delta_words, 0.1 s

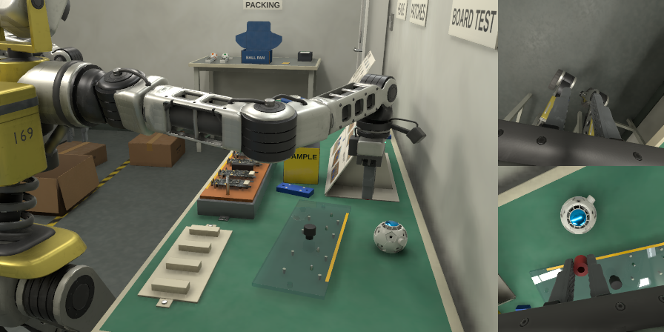R 248 371 896, 0 100 0, -33 0 -94, 18. L -470 352 1229, 0 100 0, 100 0 -1, 30. Base. Camera 1291, 0 33 94, 100 0 0

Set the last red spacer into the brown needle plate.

R left 51 up 4 away 26 tipaway 0 close 6 L tipaway 0 B500500500
